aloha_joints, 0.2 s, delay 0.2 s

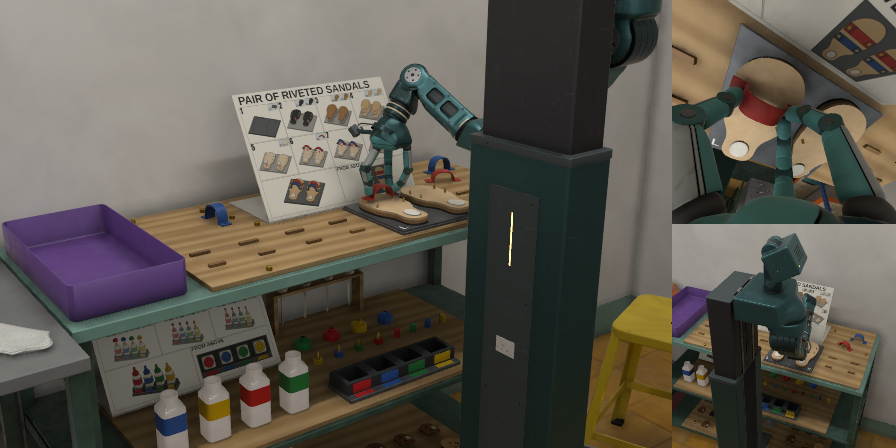R joints -98 40 80 42 -107 117, -59 488 70, 0 0 -100, 100 -2 0, 37, tips 0 -60 152, 9 5 152, -9 5 152. Torso joints 585. Base. Camera -1282 -1023 636, 55 77 -32, 81 -58 -1
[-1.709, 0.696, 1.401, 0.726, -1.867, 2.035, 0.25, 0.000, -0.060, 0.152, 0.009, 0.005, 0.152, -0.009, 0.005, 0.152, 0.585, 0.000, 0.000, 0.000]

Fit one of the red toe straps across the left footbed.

[-1.709, 0.689, 1.389, 0.723, -1.853, 2.023, 0.15, 0.000, -0.044, 0.151, 0.002, 0.001, 0.148, -0.002, 0.001, 0.149, 0.585, 0.000, 0.000, 0.000]
